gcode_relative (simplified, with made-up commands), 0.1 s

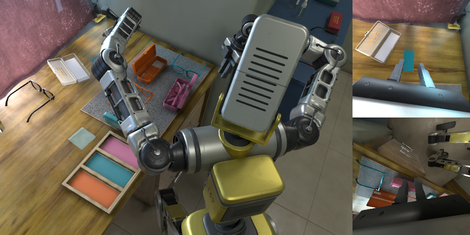R 399 -116 172, -2 26 -97, -100 -6 0, 17. L 680 283 134, 44 40 -81, 62 -78 -4, 38. Base. Camera -368 340 961, 58 -22 -78, -24 -97 10

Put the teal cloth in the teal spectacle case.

T2 G91 G1 X6.9 Y7.5 Z-13.0 A0.1 B-1.3 C2.1 S37.8
